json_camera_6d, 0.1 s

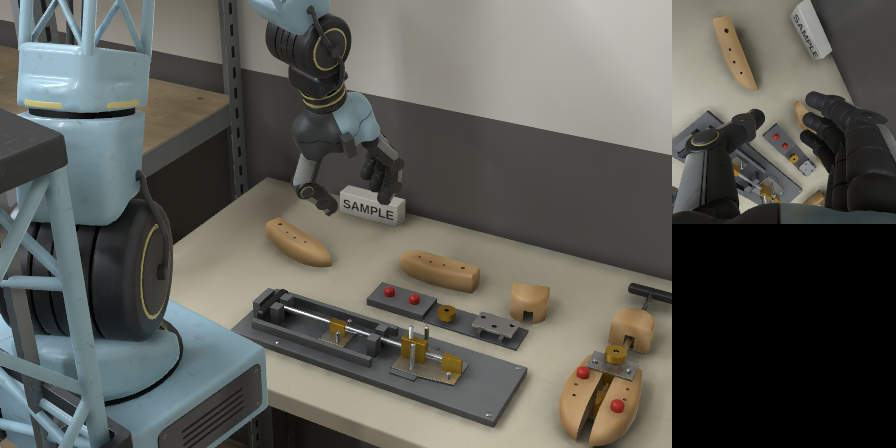R 23 -49 1403, 21 66 72, 90 -42 13, 52, tips 0 -39 176, 30 36 178, 0 36 178, -30 36 178. Camera 795, -1 -87 -49
{"arm": {"position": [0.023, -0.049, 1.403], "rotation": [-0.391, -0.616, 0.684, 0.896, -0.424, 0.130], "gripper": 0.052, "thumb": [0.000, -0.039, 0.176], "index": [0.030, 0.036, 0.178], "middle": [0.000, 0.036, 0.178], "ring": [-0.030, 0.036, 0.178]}}

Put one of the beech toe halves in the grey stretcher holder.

{"arm": {"position": [-0.009, -0.038, 1.435], "rotation": [-0.499, -0.510, 0.701, 0.847, -0.460, 0.268], "gripper": 0.052, "thumb": [0.000, -0.039, 0.176], "index": [0.030, 0.037, 0.178], "middle": [0.000, 0.037, 0.178], "ring": [-0.030, 0.037, 0.178]}}
